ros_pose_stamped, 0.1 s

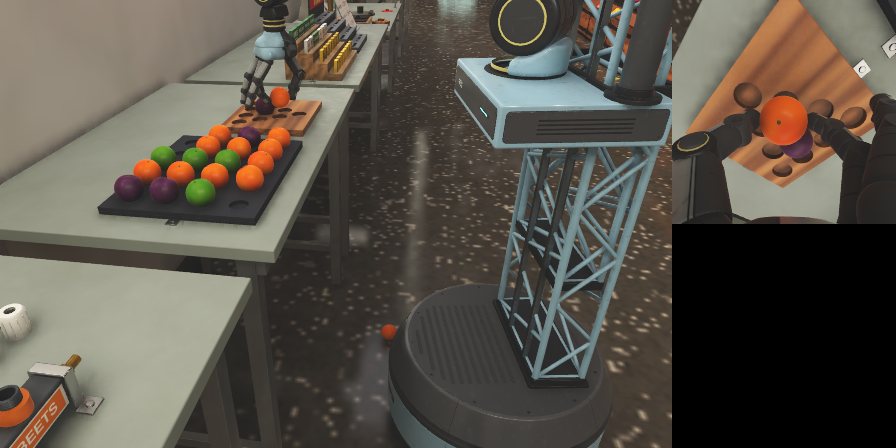R 615 -370 903, 1 0 -100, 87 50 0, 51, tips 0 -39 176, 30 104 172, 0 35 178, -30 95 176. Camera 448 1068 1318, 1 -86 -51, -100 0 -2
pose: {position: {x: 0.6145, y: -0.3702, z: 0.9035}, orientation: {x: 0.500, y: 0.866, z: 0.001, w: 0.003}}
gripper: {position: 0.0512}
thumb: {thumb_x: 0.0000, thumb_y: -0.0392, thumb_z: 0.1757}
index: {index_x: 0.0303, index_y: 0.1040, index_z: 0.1719}
middle: {middle_x: 0.0000, middle_y: 0.0353, middle_z: 0.1778}
ring: {ring_x: -0.0303, ring_y: 0.0945, ring_z: 0.1761}

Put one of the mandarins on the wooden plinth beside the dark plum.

pose: {position: {x: 0.6173, y: -0.3718, z: 0.8849}, orientation: {x: 0.500, y: 0.866, z: 0.000, w: 0.003}}
gripper: {position: 0.0366}
thumb: {thumb_x: 0.0000, thumb_y: -0.0311, thumb_z: 0.1737}
index: {index_x: 0.0303, index_y: 0.0980, index_z: 0.1750}
middle: {middle_x: 0.0000, middle_y: 0.0241, middle_z: 0.1754}
ring: {ring_x: -0.0303, ring_y: 0.0944, ring_z: 0.1762}
